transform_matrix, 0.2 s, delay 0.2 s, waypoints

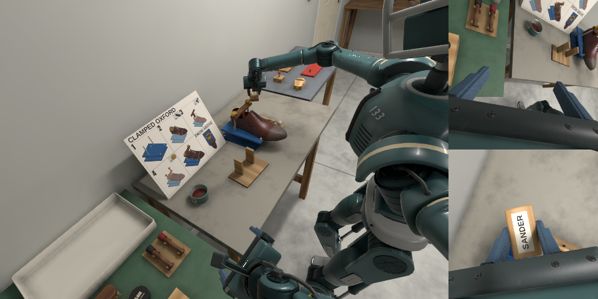R 629 -436 1000, 21 -42 -88, -90 -44 0, 43. L 332 412 1077, 55 -48 -68, -29 -88 38, 110. Base. Camera 204 635 1634, 39 -64 -66, -89 -45 -9
right matrix: 0.388 -0.898 0.208 0.629 -0.792 -0.441 -0.423 -0.436 0.471 0.000 -0.882 1.000; gripper: 0.043
left matrix: 0.780 -0.289 0.554 0.332 0.014 -0.878 -0.478 0.412 0.625 0.381 -0.681 1.077; gripper: 0.110
base: 0.000 0.000 0.000

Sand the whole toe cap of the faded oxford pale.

right matrix: 0.397 -0.894 0.208 0.629 -0.792 -0.448 -0.415 -0.436 0.464 0.000 -0.886 1.000; gripper: 0.033
left matrix: 0.780 -0.300 0.549 0.332 0.001 -0.877 -0.480 0.412 0.626 0.375 -0.684 1.077
base: -0.027 0.054 -0.114
